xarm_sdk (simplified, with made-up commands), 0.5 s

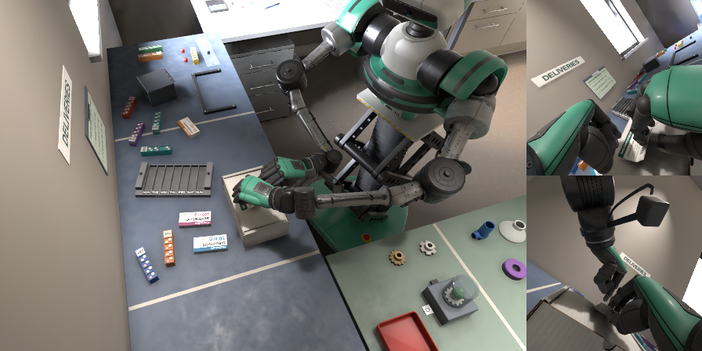R 609 40 105, 79 -21 -58, 56 -14 82, 0, tips 15 40 123, 21 51 125, 4 52 125, -12 48 121, -27 49 109. L 671 32 113, 20 -43 -88, -39 79 -47, 0, tips 21 -44 80, 17 -47 124, 6 -43 75, -10 -40 67, -23 -39 59. Base. Camera 954 539 922, -36 -52 -78, -83 56 1
right.set_servo_cartesian([608.6, 40.0, 105.0, 125.2, 0.3, 75.4])
right.set_gripper_position(0)
right.move_thumb(15.4, 39.8, 123.2)
right.move_index(20.8, 51.2, 124.6)
right.move_middle(4.0, 51.8, 124.6)
right.move_ring(-11.9, 47.8, 120.7)
right.move_little(-27.4, 49.0, 109.4)
left.set_servo_cartesian([671.5, 31.9, 112.8, -151.7, -0.5, -153.7])
left.set_gripper_position(0)
left.move_thumb(20.7, -44.2, 80.4)
left.move_index(17.5, -46.9, 124.2)
left.move_middle(5.9, -43.2, 74.5)
left.move_ring(-10.2, -39.9, 66.5)
left.move_little(-22.5, -38.7, 59.5)
base.move(0.0, 0.0, 0.0)

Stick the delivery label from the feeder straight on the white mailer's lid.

right.set_servo_cartesian([608.5, 40.2, 105.1, 125.2, 0.3, 75.4])
right.move_thumb(16.2, 46.4, 121.1)
right.move_index(20.7, 46.8, 123.0)
right.move_middle(3.8, 49.4, 123.4)
right.move_ring(-12.3, 47.2, 120.9)
right.move_little(-27.2, 49.5, 109.4)
left.set_servo_cartesian([668.6, 25.9, 96.9, -151.6, -0.5, -153.7])
left.move_index(17.2, -47.9, 125.5)
left.move_middle(5.8, -43.1, 74.6)
left.move_ring(-10.1, -39.8, 66.7)
left.move_little(-22.5, -38.7, 59.4)
base.move(0.0, 0.1, 0.0)
